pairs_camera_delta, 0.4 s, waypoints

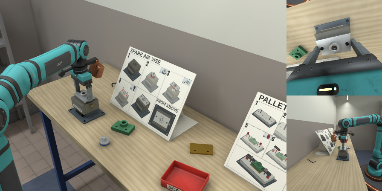R -278 -6 1356, 3 85 52, -66 -38 65, 99. Camera 1678, -3 -85 -52

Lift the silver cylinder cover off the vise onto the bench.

position x=+0 y=-2 z=-2 grip=-10
